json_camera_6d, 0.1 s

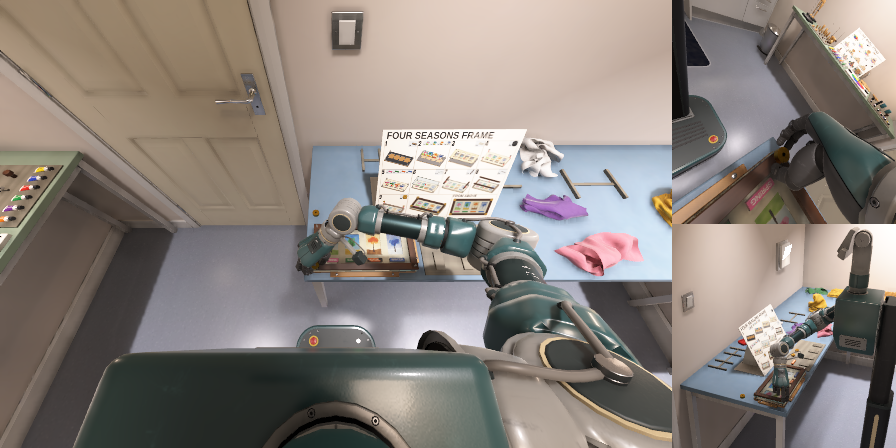R -60 126 681, 1 46 89, -88 42 -21, 28, tips 15 26 124, 24 68 125, 6 69 125, -10 41 62, -21 40 57. Base. Head 0 62. Camera 1495, 0 -47 -88
{"arm": {"position": [-0.060, 0.126, 0.681], "rotation": [0.471, 0.781, -0.411, -0.882, 0.419, -0.214], "gripper": 0.028, "thumb": [0.015, 0.026, 0.124], "index": [0.024, 0.068, 0.125], "middle": [0.006, 0.069, 0.125], "ring": [-0.010, 0.041, 0.062], "little": [-0.021, 0.040, 0.057]}, "base": [0.000, 0.000, 0.000], "head": [0.001, 1.081]}

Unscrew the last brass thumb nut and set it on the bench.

{"arm": {"position": [-0.063, 0.128, 0.680], "rotation": [0.045, 0.885, -0.463, -0.999, 0.039, -0.023], "gripper": 0.029, "thumb": [0.015, 0.024, 0.124], "index": [0.024, 0.068, 0.125], "middle": [0.007, 0.069, 0.125], "ring": [-0.010, 0.040, 0.064], "little": [-0.021, 0.039, 0.058]}, "base": [0.000, 0.000, 0.000], "head": [0.000, 1.081]}
